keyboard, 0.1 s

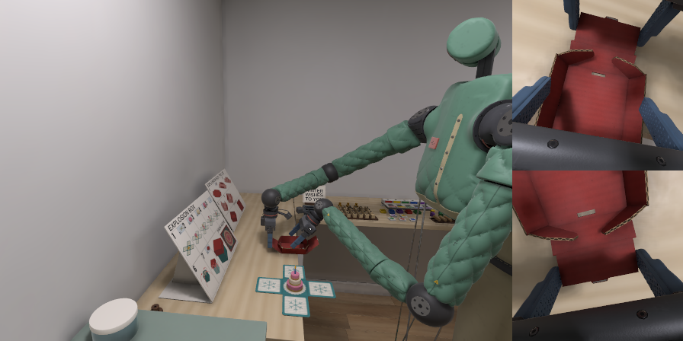R 68 567 1101, 0 100 0, -7 0 -100, 90. L 173 558 1093, -65 76 5, 7 0 100, 110. Base. Camera 1457, 0 20 98, 100 0 0

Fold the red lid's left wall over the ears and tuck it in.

R> d7 r5 x3
